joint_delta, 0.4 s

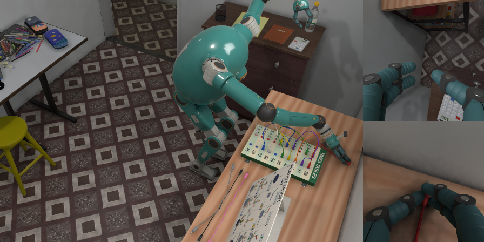R joints 103 41 -86 59 28 -53 147, 824 -210 776, 81 -24 -54, 3 -89 46, 0, tips 0 -7 144, 12 4 146, -12 13 148. L joints 150 132 -79 123 -63 94 -150, 366 403 1078, 46 -21 -86, -89 -6 -46, 22, tips 0 20 145, 12 -19 146, -12 -19 147. Torso joints 357. Base. Camera 627 -1576 2193, -33 61 -72, 88 48 0

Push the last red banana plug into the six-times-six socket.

R500502500501505497494500t500516492i500489494m500479491 L500498500499500500501499t500500501i500501500m500500500 B500500500
